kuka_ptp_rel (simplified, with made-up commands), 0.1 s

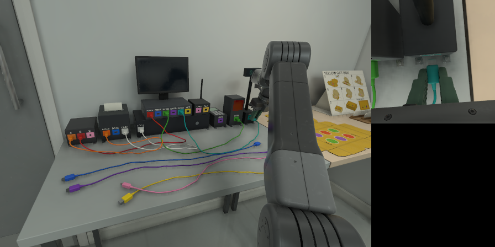R joints 31 61 36 13 65 -36, 711 -416 847, 37 1 -93, 2 -100 0, 16. Torso joints 330. Base. Camera -60 241 1195, 87 -31 -39, -32 -95 3

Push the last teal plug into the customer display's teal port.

PTP_REL {A1 -0.20, A2 0.74, A3 -1.45, A4 -0.14, A5 0.66, A6 0.38}
GRIP(0.5)
